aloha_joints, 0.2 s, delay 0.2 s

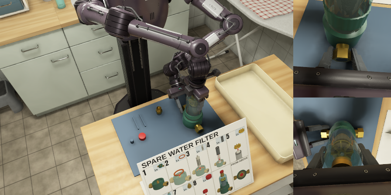R joints 110 -10 -122 66 -64 32 -107, 527 68 160, 0 0 -100, 100 9 0, 71. L joints 55 37 -113 113 34 -75 -104, 465 68 28, 77 1 -64, 1 -100 0, 40. Torso joints 759. Base. Camera 1099 -322 1046, -60 19 -78, 38 92 -7
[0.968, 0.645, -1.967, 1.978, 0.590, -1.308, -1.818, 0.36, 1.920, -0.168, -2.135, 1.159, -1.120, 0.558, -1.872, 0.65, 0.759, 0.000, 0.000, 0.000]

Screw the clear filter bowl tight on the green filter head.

[0.968, 0.644, -1.968, 1.977, 0.591, -1.310, -1.817, 0.29, 1.823, -0.146, -1.992, 1.086, -1.280, 0.428, -1.086, 0.58, 0.759, 0.000, 0.000, 0.000]
